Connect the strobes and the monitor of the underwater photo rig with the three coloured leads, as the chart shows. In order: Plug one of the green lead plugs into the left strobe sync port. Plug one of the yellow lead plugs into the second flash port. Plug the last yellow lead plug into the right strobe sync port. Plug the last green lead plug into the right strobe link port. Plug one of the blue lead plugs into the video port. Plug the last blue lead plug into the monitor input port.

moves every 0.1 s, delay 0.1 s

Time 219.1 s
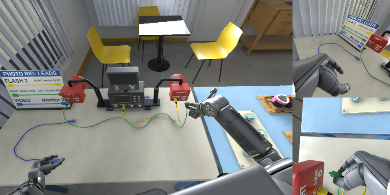C551 R558644348438543566550586490004t514527604i513550605m505537553r491536547l482535543e604608254 L415640282537563568592483466015t512480604i512441605m506463563r492466556l482467550e391586179 E485550

hold
hold
hold
R500500504502498500500
R500500508503497500500
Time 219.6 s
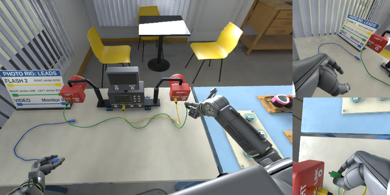C551 R558644348438543566550586490004t514527605i513550605m505537553r491536547l482535543e604608254 L415640282537563568592483466015t512480604i512441605m506463563r492466556l482467550e391586179 E485550

R500500512504495500500
R499500512504495500500
R499500511
R500500508
R500499507
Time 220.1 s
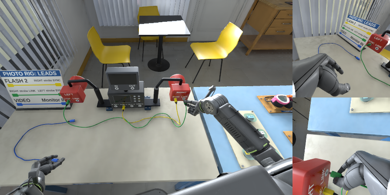C551 R558644353434540564550586497004t514527605i513550605m505537553r491536547l482535543e603608257 L415640282537563568592483466015t512480604i512441605m506463563r492466556l482467550e391586179 E485550

R500499506
R500499505
Rt501510497r500500501
Rt501512497i502489497
Rt502513496i502487496
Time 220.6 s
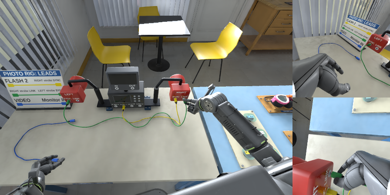C551 R558644355434540564550586497004t513527604i513550605m505537553r491536548l482535543e603608259 L415640282537563568592483466015t512480604i512441605m506463563r492466556l482467550e391586179 E485550

Rt503514495i503485494r500500499
Rt503515494i503483493
Rt503517494i503481492
Rt503518493
Rt504526488i504473486
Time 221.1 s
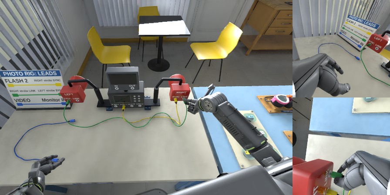C551 R558644355434540564550586497003t513528604i517550606m505537553r491536547l482535543e603608258 L415640282537563568592483466015t512480604i512441605m506463563r492466556l482467550e391586179 E485550

R499499502t503527487i501472485
R498498502i502472485
R498498502t504527487
R498498503
R498498504
